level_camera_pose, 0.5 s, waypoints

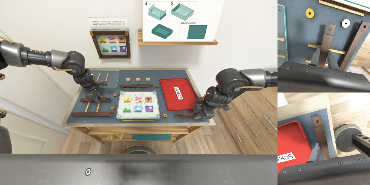R 354 543 239, 0 100 0, 0 0 -100, 25. L -280 531 351, 0 100 0, 1 0 -100, 25. Base. Head 0 53. Camera 597, 0 79 61, 100 0 0
R589636310500600500500500400025 L430633338500600500501500400025 B500500500 E500500

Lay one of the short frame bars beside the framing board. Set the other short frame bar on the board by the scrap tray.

R588643310501600500501500400046 L430639338500600500501500400046
